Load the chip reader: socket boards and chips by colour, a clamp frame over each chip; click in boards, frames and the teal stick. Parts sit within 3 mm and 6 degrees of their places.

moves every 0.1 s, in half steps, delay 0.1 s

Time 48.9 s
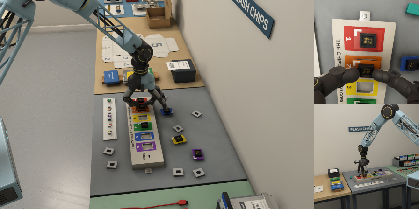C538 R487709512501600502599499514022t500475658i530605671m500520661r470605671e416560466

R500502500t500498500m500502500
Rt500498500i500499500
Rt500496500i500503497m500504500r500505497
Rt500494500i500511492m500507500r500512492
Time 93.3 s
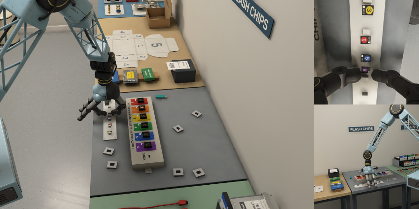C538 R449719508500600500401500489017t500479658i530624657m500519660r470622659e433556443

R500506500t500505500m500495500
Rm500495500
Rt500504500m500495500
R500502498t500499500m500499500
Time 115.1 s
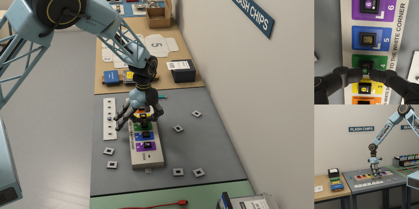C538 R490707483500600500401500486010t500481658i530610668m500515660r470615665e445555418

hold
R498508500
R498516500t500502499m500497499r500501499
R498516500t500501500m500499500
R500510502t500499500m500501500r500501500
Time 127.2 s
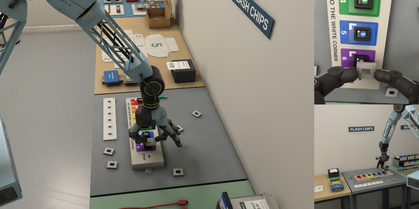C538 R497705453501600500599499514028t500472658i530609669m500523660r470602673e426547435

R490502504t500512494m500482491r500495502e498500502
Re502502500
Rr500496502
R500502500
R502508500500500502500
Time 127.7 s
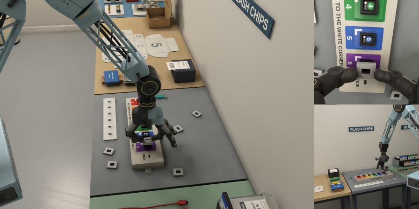C538 R495706454500600501599500513028t500472658i530609670m500523660r470597675e424547436

R502514500
R502514500
R500510500
R500510498
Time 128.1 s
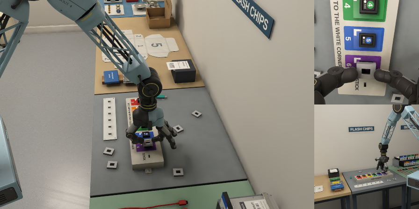C538 R495708454499600500599501513028t500472658i530609670m500523660r470596676e426548437

R500514498
R500516500
R500516500
R500520500
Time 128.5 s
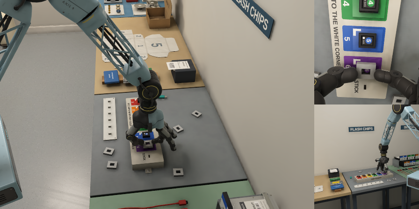C538 R495710454499600501599501513028t500472658i530609670m500523660r470596676e428549437

R500526500
hold
hold
hold
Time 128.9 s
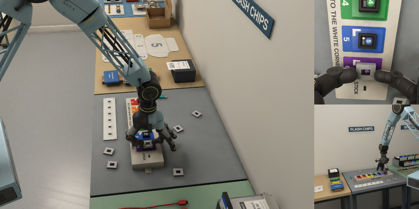C538 R495711454499600501599501513029t500472657i530609670m500523658r470596676e428550437

R500514500t500507498m500491497
R500508500t500500501m500499500
R500504500t500499500m500500501
R502498498m500501500
R510486492t500498500m500502500
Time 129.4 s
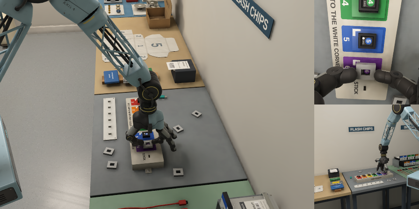C538 R495711454499600501599501513029t500471657i530609670m500523658r470596676e428549437

R523476479t500498500
R548478456500504500500t500497499m500503500
R569488437500506500500t500498500i500507495m500504501r500513493
R583498426500508500500m500504501r500517491
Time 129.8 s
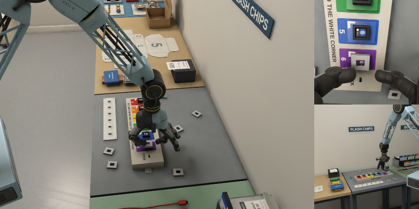C538 R500707450499600500599501512033t500469657i530609670m500525658r470595676e429549434

R583504426500508498500t500500501m500503501r500517490
R579512430500506498500i500506495m500502501r500515489
R569518439500506498500i500506495r500513490
R550526456
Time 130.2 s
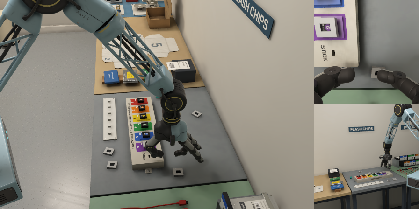C538 R517708435499600501600501507038t500468657i530615665m500529659r470614665e439554428

R529526475i500505496r500506496
R512518489i500505496
Ri500505496
Ri500505495
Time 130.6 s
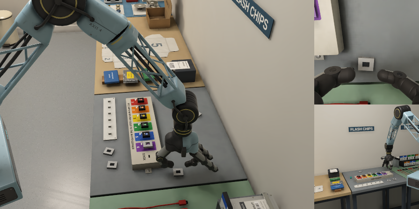C538 R524713428500600501600500506038t500468658i530620661m500529660r470624657e446559426

Rr500501499
R500502500i500504496
R500514500i500503497r500502498
R500528502i500503497
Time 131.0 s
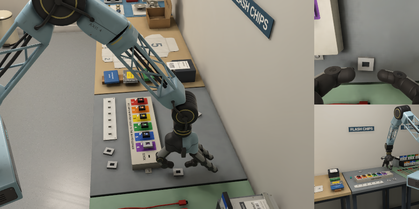C538 R524713428500600501600500505038t500468658i530620661m500529660r470623658e446558426

R500536502
R500534500t500502500i500505495m500499500r500502498
R498522498t500505500m500495500
R498510500t500505500
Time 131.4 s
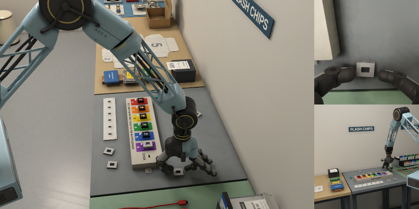C538 R524719429500600500600500505038t500468658i530619662m500529660r470623659e449562427

R500504500t500504500m500495500
Rt500503500m500495500
Rt500503500m500495500
Rt500499500m500499500r500502498
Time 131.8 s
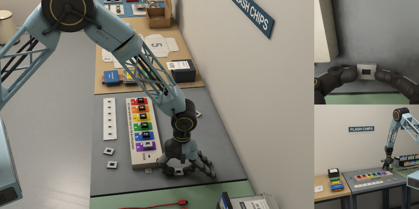C538 R524720428500600501600500505028t500472658i530619662m500524660r470622659e450563427

Rt500500498i500503498m500497498r500499500
Ri500500499r500497502
R500496500t500504499i500499501m500494498r500497502
R498476502t500507498i500496503m500490496r500499501e484488511
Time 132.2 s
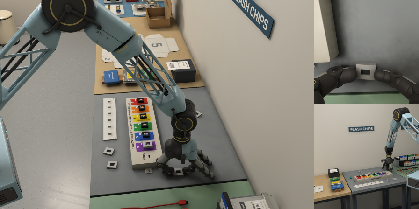C538 R524721428500600500600500505028t500471657i530619662m500523660r470616664e450563427

R494454508t500511496i500492506m500484493r500499500e470476511
R476440539t500512495m500482492r500498501e453464518
R457442570500498500500i500492505m500482491r500496503e443460525
R444454593500496500500t500512494i500492505r500492505
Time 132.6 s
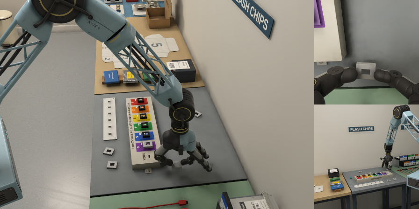C538 R520710436500600501600499506028t500472658i530611668m500523660r470612667e441556430

R438470599500494500500i500492505r500492505
R439480601i500492505r500496503
R437486603500496502500i500492504r500495503
R437490605500494502500r500497502
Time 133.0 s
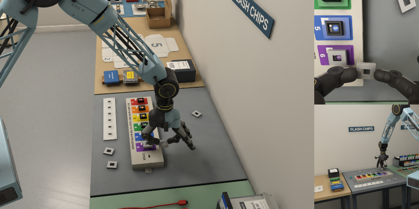C538 R509705454501600501600499509028t500472658i530603673m500523660r470606671e432552436

R439496603i500496502r500500499
R442500597502496500500i500496502r500500499
R446502587502496500500r500499500
R457504568502496500500r500494503
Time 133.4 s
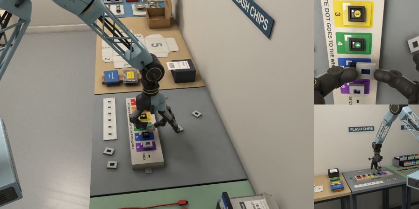C538 R495704477501600501599499512028t500472658i530596676m500523660r470603672e422550446

R470506547
R485506525500498502500i500499500r500494503
hold
hold
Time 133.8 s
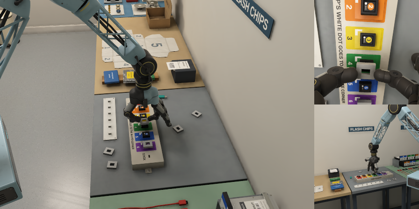C538 R491705483500600501599500514028t500472658i530594676m500523660r470597675e420551449

R502500498502500500500
hold
hold
R500506500
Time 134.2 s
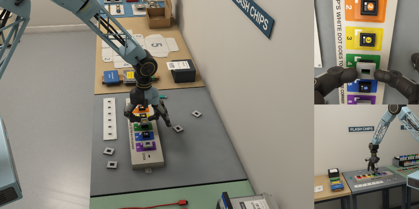C538 R491706483500600502599500514028t500472658i530594676m500523660r470596676e421551449

R500514500500500502500
R502516500
R502512500
R500512500
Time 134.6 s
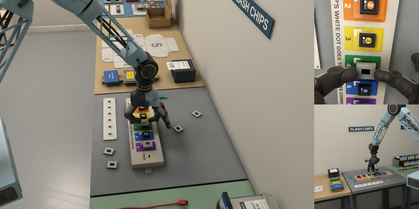C538 R491708483499600502599501514028t500472658i530594676m500523660r470596676e423552450

R498514500
R500516500
R500514500
R500520500
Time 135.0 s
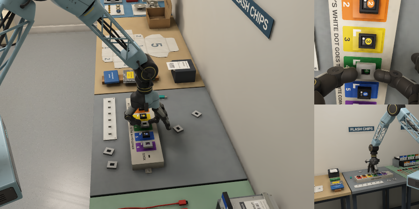C538 R491710483499600502599501514028t500472658i530594676m500523660r470596676e424553450

R500524500
R498524500
hold
hold
R500520500
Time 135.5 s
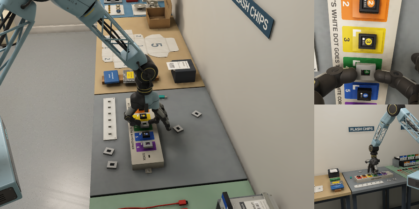C538 R491711483499600502599501514029t500471657i530594676m500523658r470596676e424554450

Rt500509497m500486495r500499500
R500514500t500503499m500495499
R500508500t500499500m500500501r500501500
R500502500m500501500r500501500
R500496500500502500500t500499500
R508482500500510500500t500499500m500502500
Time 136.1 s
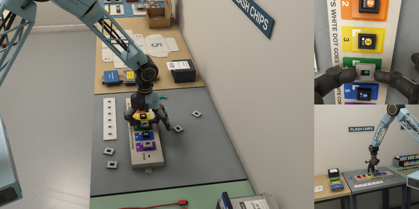C538 R491711483499600502599501514029t500470657i530594676m500523658r470596676e424554450

R524470503500522500500t500497501i500510495m500505501r500509495
R558472507500550500500i500516491m500505501r500516491
R589488510498576500500i500517491m500505502r500517490
R603502511498588500500i500516490m500503501r500516489
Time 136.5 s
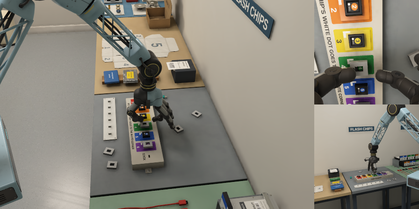C538 R499706484500600502599501488036t500468657i530605671m500528659r470607670e425556454

R601508511498588500500i500513490r500512491e529564559
R595512510498584500500i500511491r500510492
R587520510498576498500r500506495
R564528507498556498500r500503497
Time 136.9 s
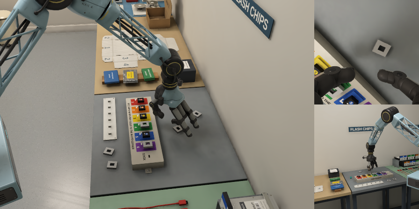C538 R520708487499600500574501432039t500467657i530622659m500530660r470622659e432571465

R540530504500536498500
R518520501500518498500i500501499
R506508500r500504497
R500500500
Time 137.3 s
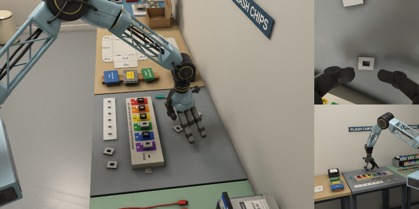C538 R527713487500600499556500417039t500467658i530624657m500530660r470621660e435577468

Rr500503497
R500504500
R500514500
R500526500
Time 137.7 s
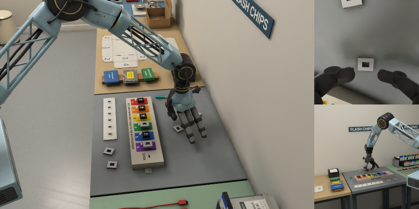C538 R527713487500600500556500417039t500467658i530625657m500530660r470625657e435577468

R500536500
R500534500t500502500m500499500
R500522500t500506500m500495500
R500510500
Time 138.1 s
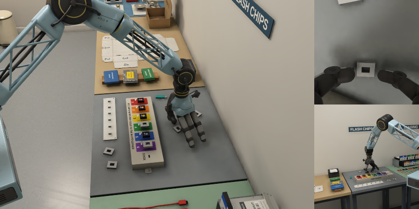C538 R527719487500600500556500417039t500467658i530625657m500530660r470625657e437580469

Rm500495500
R500502498t500503500m500495500
Rm500495500
Rt500498500m500499500
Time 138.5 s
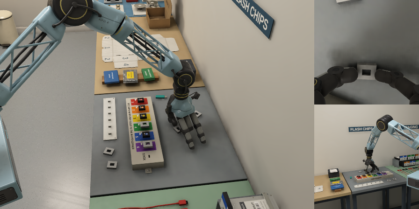C538 R527720487500600500556500417028t500472658i530625657m500524660r470625657e437581469

Rt500500499i500496504m500497499r500495504
Ri500493506r500493506
R498496502t500504499i500493506m500495498r500493506
R496478502502498500500i500495504m500494498r500493505
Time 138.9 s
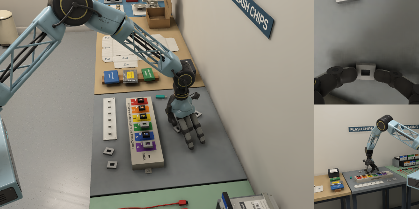C538 R527720487500600500556500417028t500471658i530619662m500523660r470619662e437581469

R490456508502494500500t500505498i500495504m500493497r500493505
R469444527500476500500t500505498i500495504m500492497r500494504
R444446553500458500500t500506497m500491496r500495503
R427458567500448500500i500497502m500490496r500496503
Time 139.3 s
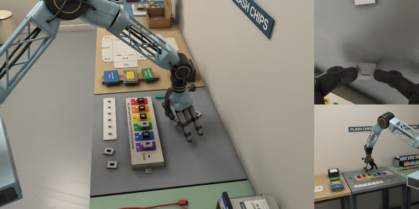C538 R521711493500600500569500427028t500472658i530614666m500523660r470612667e431573468

R423468570500444500500t500507497r500496503
R423478570498440500500t500508497i500498501m500489496
R421484574500440500500t500508496i500497502m500488495r500496502
R421490574500442500500t500509496i500496503m500487494r500496502
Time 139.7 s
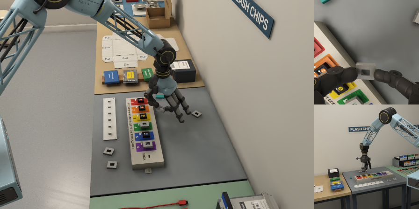C538 R505705508501600500592499462028t500472658i530611668m500523660r470607670e422566468

R423492572500442502500i500495503m500486494r500496502
R427496567500444502500t500510495m500485493r500497502
R433500561500450502500m500484493r500496502e472494511
R448504546502462500500t500511495i500496502m500484492r500496502
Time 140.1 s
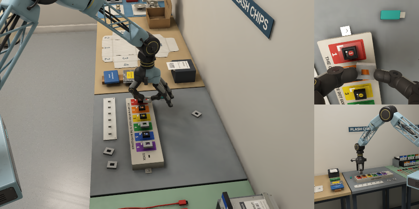C538 R492705520500600500600500497028t500472659i530606671m500523660r470604672e417563469

R463506534502472500500i500495503m500483492r500496502
R483504517t500512494i500494503m500482491r500496502
R494502504500496502500i500495503r500496502
hold
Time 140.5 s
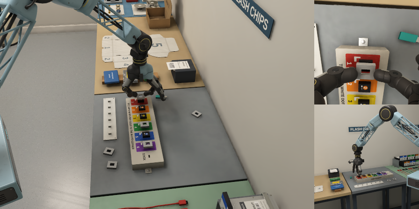C538 R485705526500600501599499513028t500472659i530601674m500523660r470599674e414563471

Ri500496502r500497502
R500500500
R500506500
R502514500
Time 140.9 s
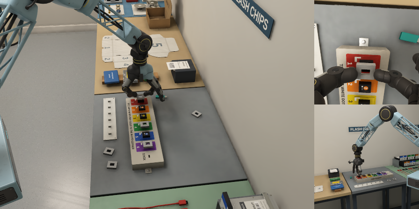C538 R485706526500600501599500514028t500472659i530596676m500523660r470596676e415564471

R502514500i500498500r500499500
R500512500
R500512500
R500514500
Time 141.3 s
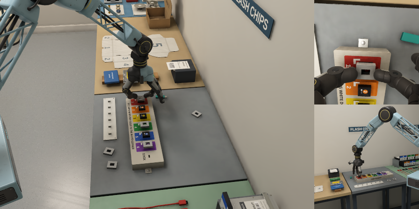C538 R485708526500600501599500513028t500472659i530594676m500523660r470595676e415565472

R500516500
R500516500
R500520500
R500526500
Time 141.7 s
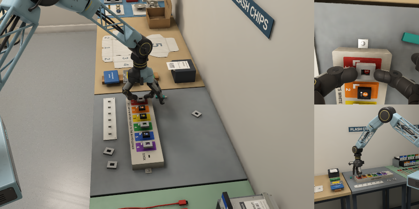C538 R485710527500600501599500513028t500472658i530594676m500523660r470595676e416566472

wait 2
R500522500
hold
R500520500t500510497m500486495
R500514500t500503499m500495499
R500508500t500499500m500500501
